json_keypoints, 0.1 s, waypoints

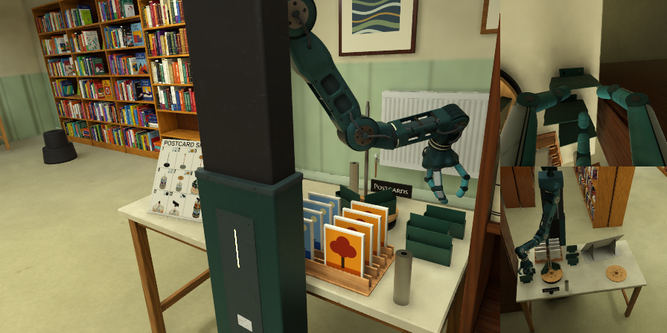R 431 -296 850, 1 -26 -97, -50 -84 22, 48, tips 0 -32 152, 28 16 152, -28 16 152. Base. Camera -695 -528 1333, 70 63 -32, 64 -76 -8
{"arm": {"points": [430.5, -265.2, 965.6, 448.1, -267.3, 842.2, 414.4, -324.5, 857.1], "thumb": [0.0, -32.2, 152.4], "index": [28.0, 16.2, 152.2], "middle": [-28.1, 16.2, 152.2]}, "base": [0.0, 0.0, 0.000]}

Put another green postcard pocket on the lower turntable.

{"arm": {"points": [433.1, -265.5, 950.3, 450.9, -267.5, 826.8, 416.9, -325.2, 841.9], "index": [28.7, 16.0, 152.6], "middle": [-28.1, 16.2, 152.3]}, "base": [0.2, 0.0, 0.001]}
